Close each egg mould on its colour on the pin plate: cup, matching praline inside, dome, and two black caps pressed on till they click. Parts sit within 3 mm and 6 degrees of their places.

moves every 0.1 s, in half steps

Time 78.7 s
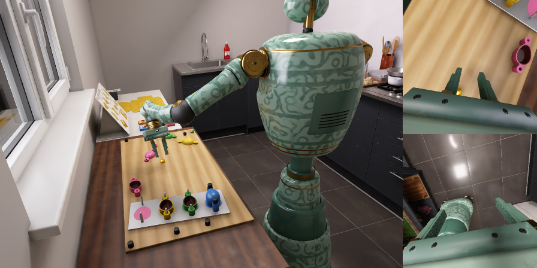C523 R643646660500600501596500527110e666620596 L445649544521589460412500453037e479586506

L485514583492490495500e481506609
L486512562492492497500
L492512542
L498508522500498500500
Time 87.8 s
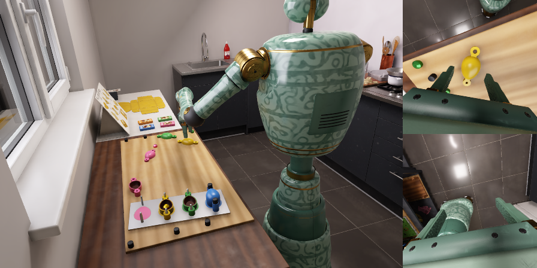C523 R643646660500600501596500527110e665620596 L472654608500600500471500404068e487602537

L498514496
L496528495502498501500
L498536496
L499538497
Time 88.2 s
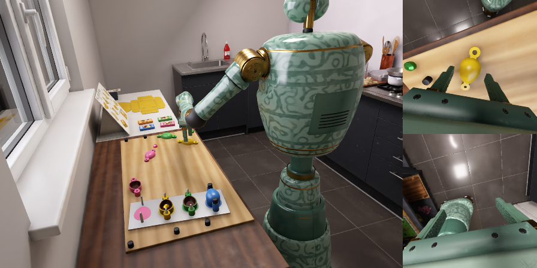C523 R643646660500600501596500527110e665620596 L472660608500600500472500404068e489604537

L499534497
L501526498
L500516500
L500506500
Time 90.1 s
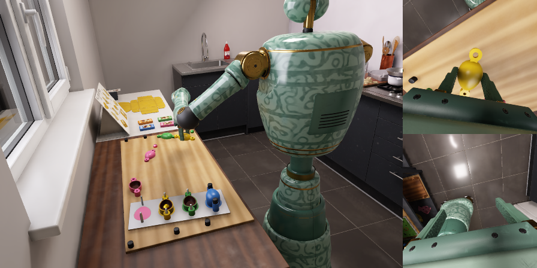C523 R643646660500600501596500527110e665620596 L470648582500600501454501411051e482594510

L487498361498530499500e541482377
L485500360497530501500e561496385
L484500357499530502500e575500394
L484498357499530502500e585500404
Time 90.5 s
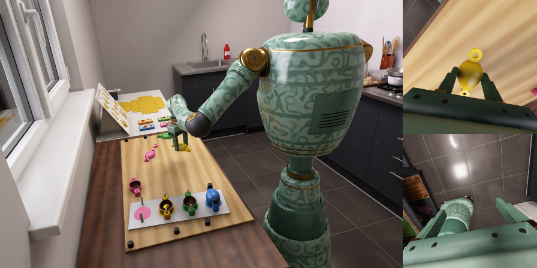C523 R643646660500600501596500527110e665620596 L467648552501600501435501424051e496592484

L485498356497530501500e590498418
L485500356497530501500e589494431
L484502357497530501500e586496443
L486500358497530501500e588514466
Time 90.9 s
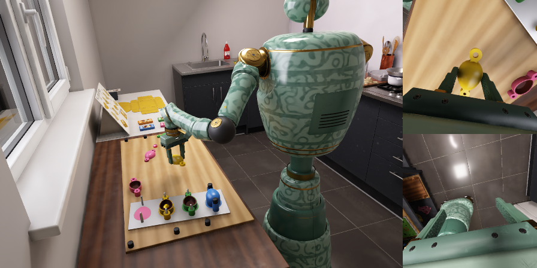C523 R643646660500600501596500527110e665620596 L465648525501600501421501439051e515592469

L487500357497530501500e582518479
L487502357499530502500e564504481
L487500357499530502500e550504489
L487500357497530501500e537518505
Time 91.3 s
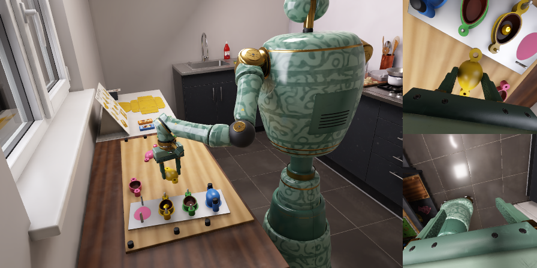C523 R643646660500600501596500527110e665620596 L461648490500600501408500462051e530594465

L489508365497530501500e522516507
L491516376497526501500e508506503
L495516411497518501500e500502500
L499512450497510501500e499502502
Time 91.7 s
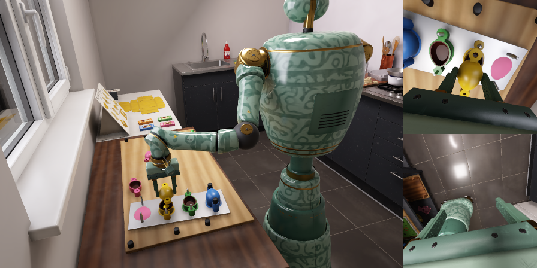C523 R643646660500600501596500527110e665620596 L459650465500600500402500480051e532596466

L500506478500504500500
hold
L501500498
hold
hold
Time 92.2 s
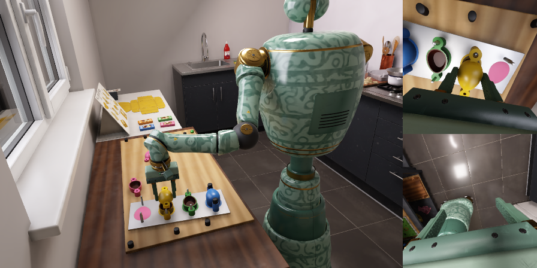C523 R643646660500600501596500527110e665620596 L459651462500600500402500482051e532596467

L499508502500502500500
L496516502
L496514502
L498512499
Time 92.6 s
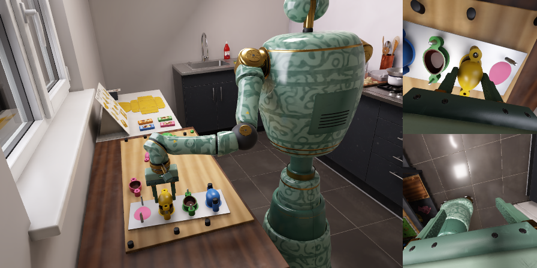C523 R643646660500600501596500527110e665620596 L458654463500600500402500483051e531597468

L500514500
L502516501
L501516498
L501514498
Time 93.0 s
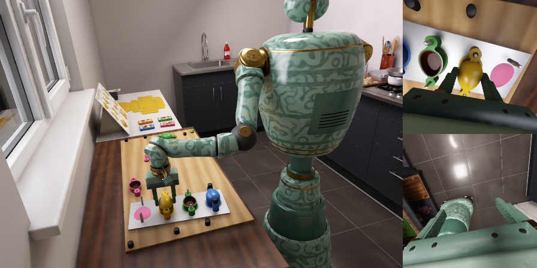C523 R643646660500600501596500527110e665620596 L458657463500600501402500482051e531598469

L501510498
L501508498
hold
hold
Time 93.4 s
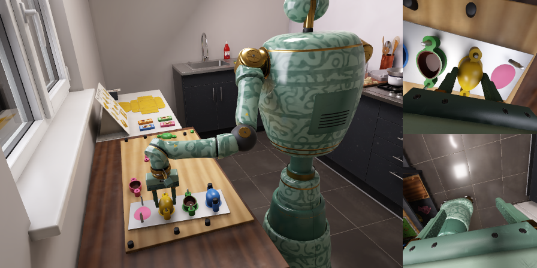C523 R643646660500600501596500527110e665620596 L458659463500600500402500483051e531599469

hold
L501500498498500499511
hold
hold
L500498500
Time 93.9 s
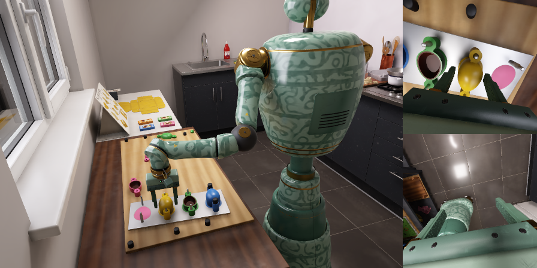C523 R643646660500600501596500527110e665620596 L459659463500600499402500482062e531599469

L499488502
L499470502
L493456488497504501494
L483450470489510498500e481474485
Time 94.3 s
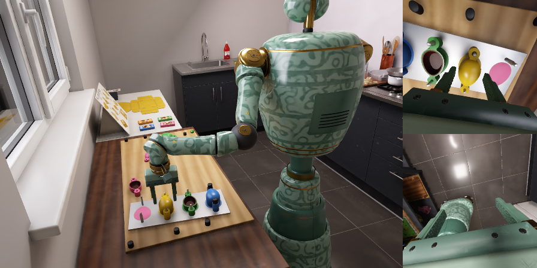C523 R643646660500600501596500527110e665620596 L458653462500600498401500484056e530596467

L468462446481516497487e463474491
L450482418471524498500e451478499
L441496403463530498490
L438500396461530501500
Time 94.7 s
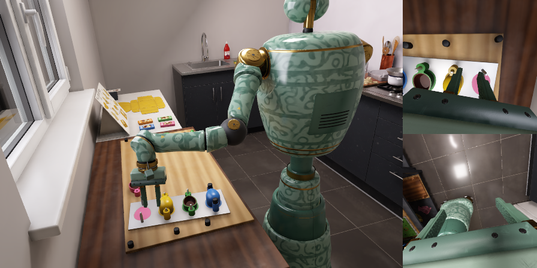C523 R643646660500600501596500527110e665620596 L448648445500598478400501501033e520591466

L440506398462530504500
L442516401462530507500
L453518421468524506500
L470514450478516505500
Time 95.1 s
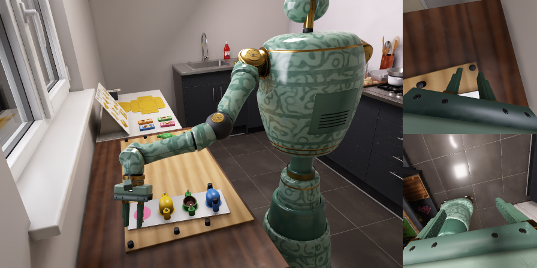C523 R643646660500600501596500527110e665620596 L436651425491589455402501521033e509586469

L486510474488510504500
hold
hold
hold
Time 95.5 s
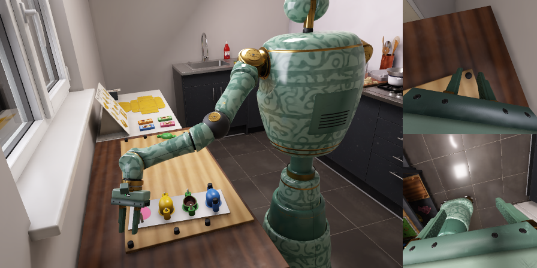C523 R643646660500600501596500527110e665620596 L434652422488586451403501525033e508586470

hold
L499514502502500501500
L497528501
L497538501
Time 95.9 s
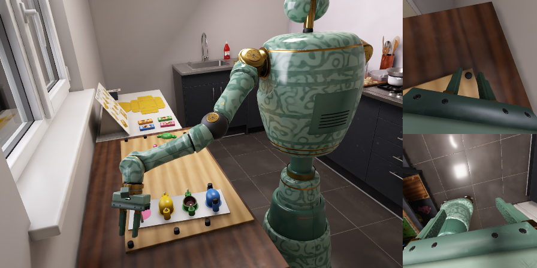C523 R643646660500600501596500527110e665620596 L434656422488587452403500525033e507587471

L499542502
L499534502
L502526501
L500516500
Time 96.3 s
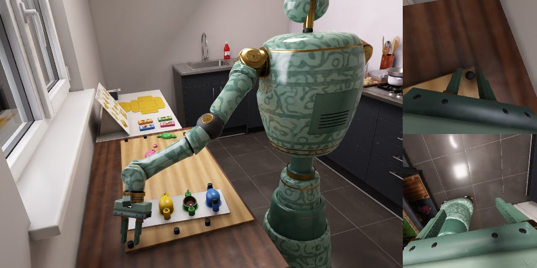C523 R643646660500600501596500527110e665620596 L434664422488587452403500525033e503589475

hold
hold
L503500499500500500474
hold
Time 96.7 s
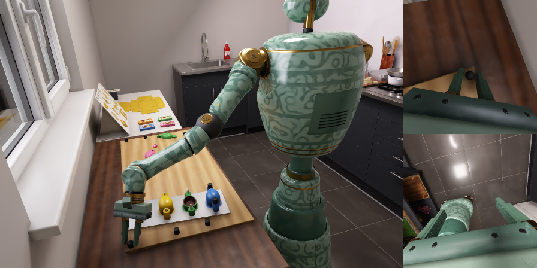C523 R643646660500600501596500527110e665620596 L434664422488587452403500525018e502589476

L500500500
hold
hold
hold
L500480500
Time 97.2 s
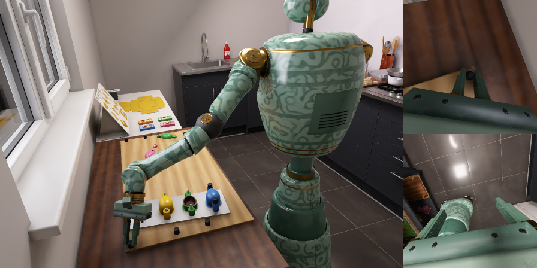C523 R643646660500600501596500527110e665620596 L434664422488587452403500525018e502589476

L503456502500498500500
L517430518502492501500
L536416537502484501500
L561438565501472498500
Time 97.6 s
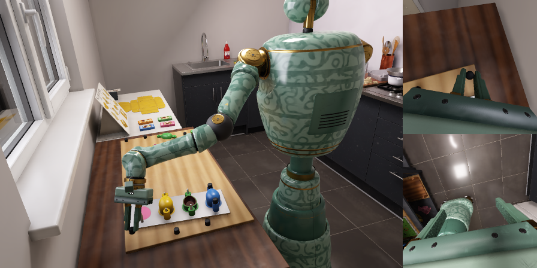C523 R643646660500600501596500527110e665620596 L437650426489587451402499519018e513587468

L582474590501462498500e562542499
L590500597499458497500e556560519
L586512592499460497500
L561516565501470498500
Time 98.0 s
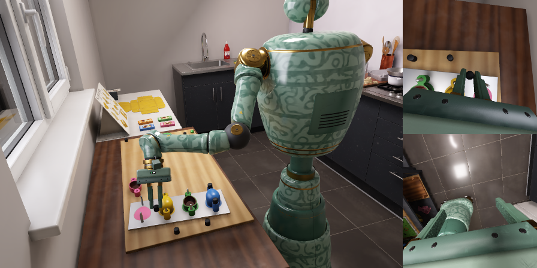C523 R643646660500600501596500527110e665620596 L456648447504586450400499490018e526598470

L534514536501482498500
L515510517
hold
hold
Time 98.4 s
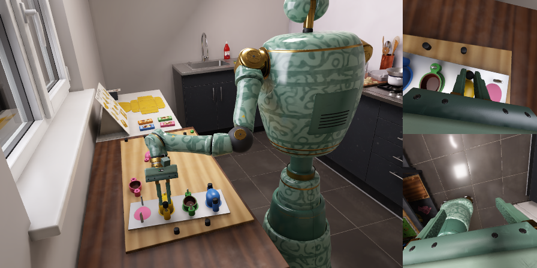C523 R643646660500600501596500527110e665620596 L460650451508587451402500482018e528602472

hold
L500506500
L498512499
L498514499
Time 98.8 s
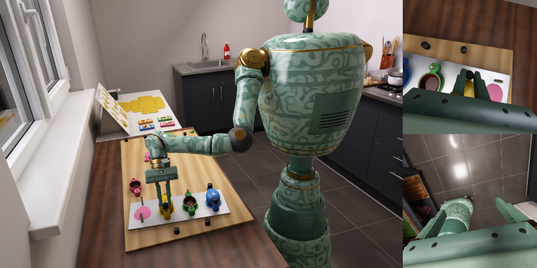C523 R643646660500600501596500527110e665620596 L460651451509587451402500483018e528602472

L500514500
L500514500
L500516500
L500516500
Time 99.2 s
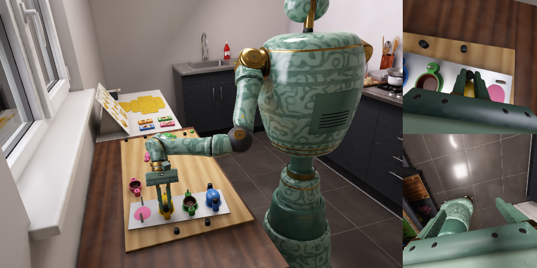C523 R643646660500600501596500527110e665620596 L460654451508586450402499483018e528602473

L500522500
L500528500
L500530500
L500530500
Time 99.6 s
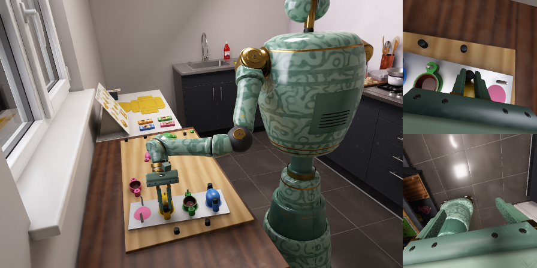C523 R643646660500600501596500527110e665620596 L460655451508586449402499483019e527602473

hold
hold
hold
L499510502
L499502502506500499510
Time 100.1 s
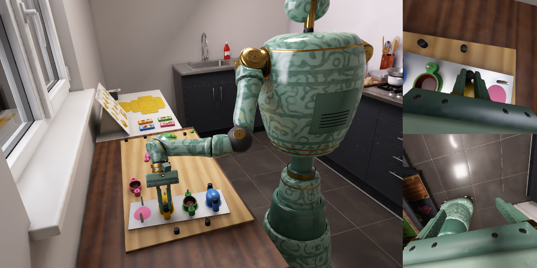C523 R643646660500600501596500527110e665620596 L460655451508586449402499483018e528602473

L499500502504500500508
hold
L502496501
L502494501
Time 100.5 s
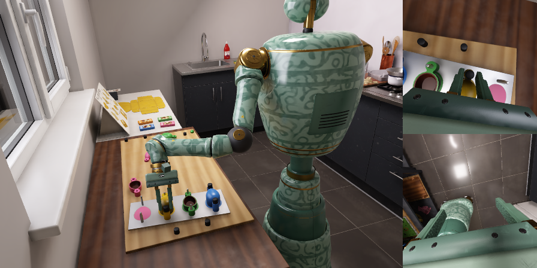C523 R643646660500600501596500527110e665620596 L460655452508587451402500483026e528602473

L499482502501498498500
L492470509504498498513
L470468540512496500500
L447474573521492504519
